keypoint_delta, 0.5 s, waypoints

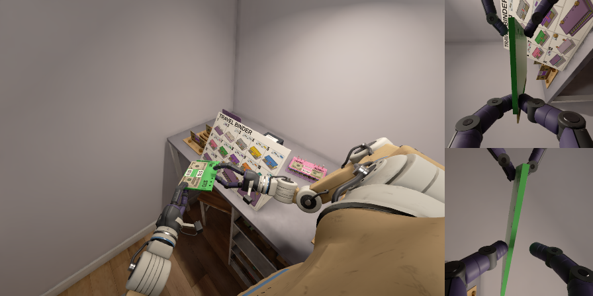R -20 442 402, -96 -5 28, 7 -100 6, 24, tips 0 -21 146, 0 20 146. L -118 439 335, 14 8 99, 3 100 -9, 0, tips 0 5 145, 0 -7 146. Base. Head -40 39. Camera 669, 0 63 77, 100 0 0

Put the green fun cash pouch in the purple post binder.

R515485499501524486491533488t500500500i500500500 L500501500490495503512500499t500471480i500542466 B500500500 E501500
